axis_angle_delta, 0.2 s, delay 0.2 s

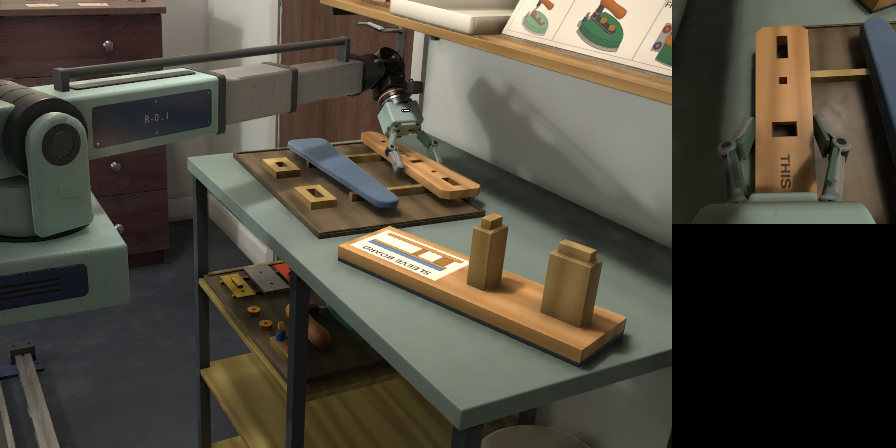R 778 125 33, -4 -74 -67, -100 6 0, 71. Base. Camera -73 -1108 506, 45 81 -38, 89 -46 5

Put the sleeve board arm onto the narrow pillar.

position: 0.0 0.0 0.6; rotation: 0.88 -0.02 0.47 0.1; gripper: 5.7
